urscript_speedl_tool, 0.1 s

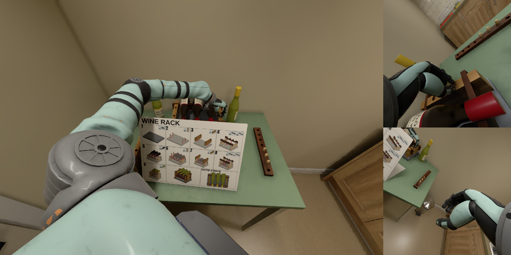R 417 288 2, 0 100 0, 33 0 94, 26, tips 12 20 105, 20 59 105, 6 59 105. L 146 517 575, 10 99 4, -97 10 -22, 2, tips 14 -33 104, 20 -46 105, 4 -48 105. Base. Head 42 46. Camera 640, -1 73 68, 100 2 0

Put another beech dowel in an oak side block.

speedl(in_tool([0.000, 0.000, 0.000, 0.00, 0.00, 0.00]), a=5) # right
rq_move(172) # right
set_thumb([0.000, 0.000, 0.000]) # right
set_index([0.000, 0.000, 0.000]) # right
set_middle([0.000, 0.000, 0.000]) # right
speedl(in_tool([0.000, 0.000, 0.000, 0.00, 0.00, 0.00]), a=5) # left
rq_move(255) # left
set_thumb([-0.008, 0.050, 0.011]) # left
set_index([0.000, -0.020, 0.010]) # left
set_middle([0.005, -0.046, 0.017]) # left
set_base([0.000, 0.000, 0.00])
set_head([0.00, 0.00])
